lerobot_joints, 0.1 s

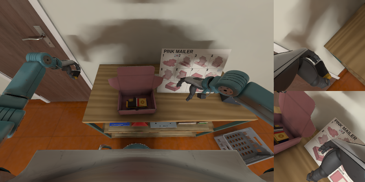R joints 23 63 -27 128 47 -65 36, 430 -261 913, -2 9 -100, 97 26 0, 82, tips 15 -2 124, 21 95 126, 4 96 125. L joints 45 44 -23 72 50 -62 -1, 604 425 880, 0 0 -100, -100 7 0, 65, tips 15 -7 124, 21 -87 125, 4 -88 125. Torso joints 314. Base. Head 0 56. Camera 137 0 1357, 56 0 -83, 0 -100 0
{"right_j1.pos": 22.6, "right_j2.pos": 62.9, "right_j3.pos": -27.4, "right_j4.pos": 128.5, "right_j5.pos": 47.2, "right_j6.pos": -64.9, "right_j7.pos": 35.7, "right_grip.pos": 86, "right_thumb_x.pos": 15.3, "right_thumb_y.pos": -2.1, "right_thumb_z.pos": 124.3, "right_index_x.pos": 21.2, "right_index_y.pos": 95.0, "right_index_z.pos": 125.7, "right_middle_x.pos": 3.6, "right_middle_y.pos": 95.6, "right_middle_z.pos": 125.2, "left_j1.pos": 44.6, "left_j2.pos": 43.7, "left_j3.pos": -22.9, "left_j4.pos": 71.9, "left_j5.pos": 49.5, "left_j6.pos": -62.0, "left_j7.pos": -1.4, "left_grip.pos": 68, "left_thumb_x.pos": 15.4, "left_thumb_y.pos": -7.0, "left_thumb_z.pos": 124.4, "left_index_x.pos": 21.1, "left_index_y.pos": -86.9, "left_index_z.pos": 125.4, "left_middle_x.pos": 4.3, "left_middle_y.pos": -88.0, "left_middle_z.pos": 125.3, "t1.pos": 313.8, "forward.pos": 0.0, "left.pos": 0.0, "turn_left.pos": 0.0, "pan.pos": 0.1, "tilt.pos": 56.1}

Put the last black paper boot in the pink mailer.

{"right_j1.pos": 22.5, "right_j2.pos": 63.1, "right_j3.pos": -27.3, "right_j4.pos": 128.6, "right_j5.pos": 47.2, "right_j6.pos": -64.8, "right_j7.pos": 35.8, "right_grip.pos": 86, "right_thumb_x.pos": 15.0, "right_thumb_y.pos": -2.4, "right_thumb_z.pos": 124.3, "right_index_x.pos": 21.2, "right_index_y.pos": 95.0, "right_index_z.pos": 125.7, "right_middle_x.pos": 4.2, "right_middle_y.pos": 96.2, "right_middle_z.pos": 125.1, "left_j1.pos": 40.6, "left_j2.pos": 45.2, "left_j3.pos": -22.3, "left_j4.pos": 79.6, "left_j5.pos": 47.8, "left_j6.pos": -63.3, "left_j7.pos": 4.0, "left_grip.pos": 53, "left_thumb_x.pos": 16.2, "left_thumb_y.pos": -23.3, "left_thumb_z.pos": 123.4, "left_index_x.pos": 20.9, "left_index_y.pos": -76.0, "left_index_z.pos": 125.2, "left_middle_x.pos": 4.3, "left_middle_y.pos": -82.5, "left_middle_z.pos": 125.1, "t1.pos": 313.8, "forward.pos": 0.0, "left.pos": 0.0, "turn_left.pos": 0.0, "pan.pos": 0.1, "tilt.pos": 56.0}
